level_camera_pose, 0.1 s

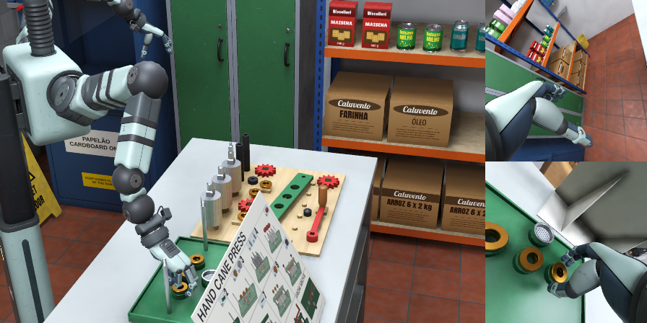R -166 972 1243, -1 100 -3, 81 -1 -59, 45, tips 13 10 104, 20 68 105, 5 68 105, -8 35 52. L -313 766 2249, 0 100 0, -87 0 -50, 81, tips 13 10 103, 18 -89 104, 3 -89 105, -11 -90 102. Base. Camera 1013, -1 47 88, 100 3 0
R458743561499600497581499441045t500500500i500500500m500500500r500500500 L422692812500600500413500450081t500500500i500500500m500500500r500500500 B500500500

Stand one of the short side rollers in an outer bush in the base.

R458740561499600497581499441046i499500500m501501500r500499503
